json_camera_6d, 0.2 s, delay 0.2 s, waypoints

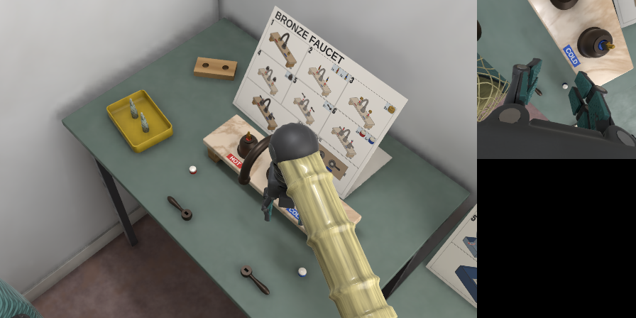R 101 108 1110, 1 56 83, 99 11 -10, 59. Camera 1129, -1 -57 -82
{"arm": {"position": [0.101, 0.108, 1.110], "rotation": [0.148, -0.820, 0.552, 0.989, 0.115, -0.095], "gripper": 0.059}}

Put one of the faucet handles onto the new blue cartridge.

{"arm": {"position": [0.048, 0.186, 1.132], "rotation": [-0.413, -0.750, 0.516, 0.911, -0.346, 0.226], "gripper": 0.058}}
